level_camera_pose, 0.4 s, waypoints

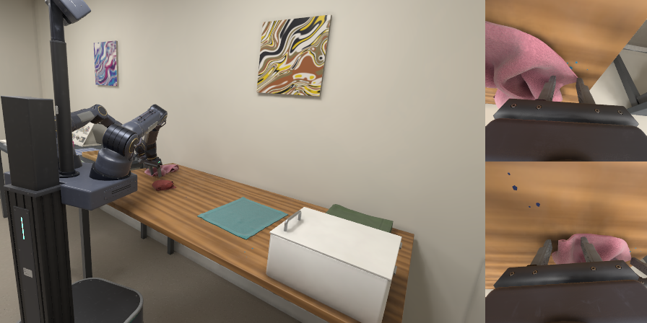R -539 531 1705, 12 95 28, -90 -1 44, 58. L -635 531 1853, 25 89 37, -85 2 53, 40. Base. Camera 550, 2 23 97, 100 -8 0
R365633676512595528410499544058 L341633713525589537415502553040 B500500500

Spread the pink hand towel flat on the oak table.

R365634676 B500501500
